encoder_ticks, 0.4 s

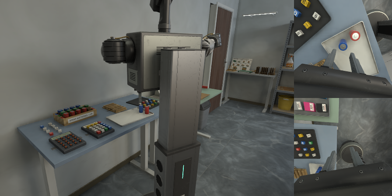R joints 111 62 -120 126 -75 1 22, 402 -401 219, 0 1 -100, -78 -63 0, 42. L joints 88 -10 -111 81 -69 1 69, 463 -54 113, 0 0 -100, -92 39 0, 42. Torso joints 871. Base. Camera -767 511 545, 85 -43 -30, -45 -89 1
3312,2752,680,3476,1197,2065,2300,42,3050,1931,781,2972,1264,2062,2834,42,871,0,0,2048

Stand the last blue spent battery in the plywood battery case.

3312,2753,680,3476,1198,2065,2298,42,3022,1912,765,2936,1278,2048,2821,42,871,0,0,2048
